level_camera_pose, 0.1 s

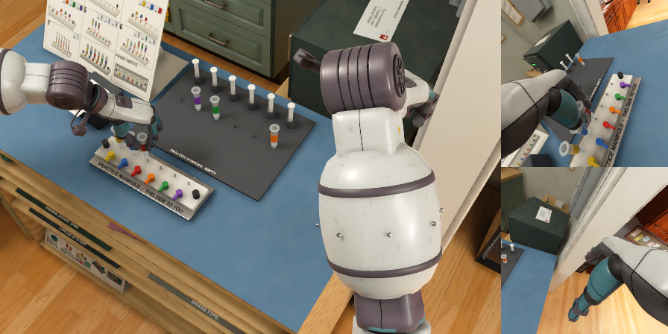R 200 697 545, 0 100 0, 76 0 65, 119, tips 21 -14 152, 30 130 154, 6 130 155. L -285 1080 829, 0 100 0, -95 0 -31, 6, tips 22 -45 153, 34 -72 155, 9 -72 154. Base. Camera 1189, -1 82 57, 100 2 0
R550674386500600500576500565119t500500500i500500500m500500500 L429770457500600500405500469006t500500500i500500500m500500500 B500500500

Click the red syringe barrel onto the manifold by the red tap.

L429772457499600500405499469000t502483494i497510497m499508497
